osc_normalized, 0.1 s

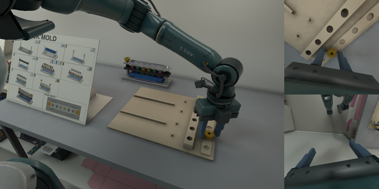R 317 -153 492, 0 0 -100, 0 100 0, 110. L 421 364 31, -1 0 -100, 97 22 -1, 42. Base. Camera 246 -42 425, -7 84 -54, 100 8 0

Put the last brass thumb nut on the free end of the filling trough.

[0.000, 0.000, 0.000, 0.000, 0.000, 0.000, -1.00, 0.000, 0.000, 0.000, 0.000, 0.000, 0.000, 0.69, 0.000, 0.000, 0.000]
